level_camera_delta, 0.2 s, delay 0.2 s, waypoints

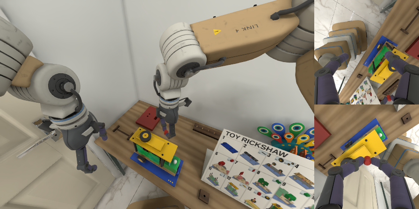R 36 354 243, 0 100 0, 38 0 -93, 10, tips 0 -12 145, 0 15 146. L -179 322 150, 0 100 0, -4 0 100, 76, tips 0 46 146, 0 -46 147. Base. Head -7 41. Camera 1415, 0 66 75, 100 0 0

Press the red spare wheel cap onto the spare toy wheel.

R498500500500500500490t500507497i500489496 L498500500500500500501i500500500 B539535583 E495501
